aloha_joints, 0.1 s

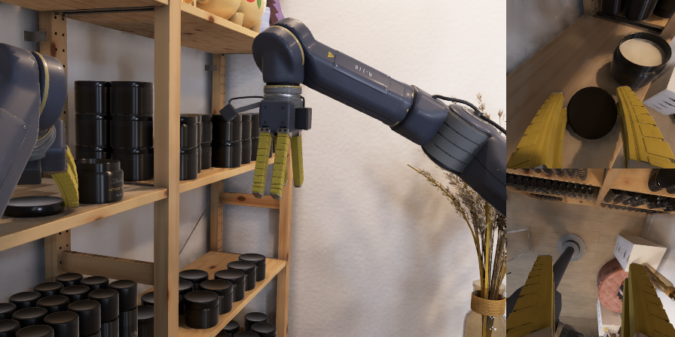R joints 121 8 -83 64 -124 147 -28, 585 0 1412, 0 0 -100, 53 -85 0, 110. L joints 102 51 -62 86 -128 97 -13, 727 360 1417, 72 -25 -64, -33 -94 0, 82. Camera -64 588 1559, 77 -63 -12, -63 -78 2
[1.788, 0.894, -1.074, 1.508, -2.231, 1.687, -0.232, 0.75, 2.118, 0.135, -1.456, 1.118, -2.170, 2.561, -0.489, 1.00]

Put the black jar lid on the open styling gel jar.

[1.796, 0.891, -1.077, 1.501, -2.231, 1.692, -0.236, 0.59, 2.118, 0.135, -1.456, 1.119, -2.170, 2.561, -0.489, 1.00]
